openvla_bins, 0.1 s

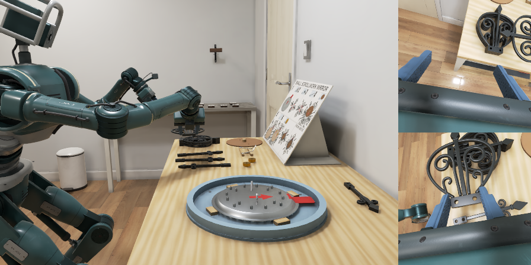R -40 -5 1292, -4 54 84, 100 -4 7, 51. L -174 -103 1531, 66 73 15, 0 20 -98, 110. Base. Camera 1148, -3 -98 -20

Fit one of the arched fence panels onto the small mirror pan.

128 128 128 128 128 128 95 128 128 128 128 128 128 255 134 114 127
